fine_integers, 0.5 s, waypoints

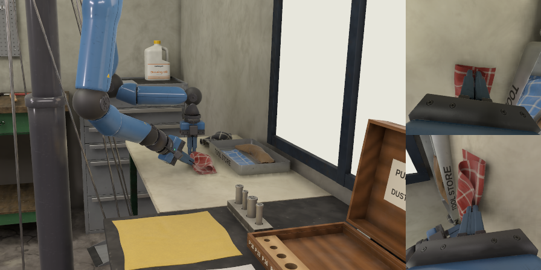R 363 -2 826, 75 35 -56, -51 -24 -83, 2. L 413 146 821, -1 0 -100, 99 -12 0, 7. Base. Camera -31 -1522 1289, 27 93 -23, 96 -28 1
36322,-226,82642,-18941,12007,-6392,186,41333,14568,82059,-23466,-20874,93,738,0,0,0

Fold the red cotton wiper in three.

36901,-1731,84348,-20476,11698,-5246,0,41579,14685,83338,-23469,-20863,93,485,5,0,0
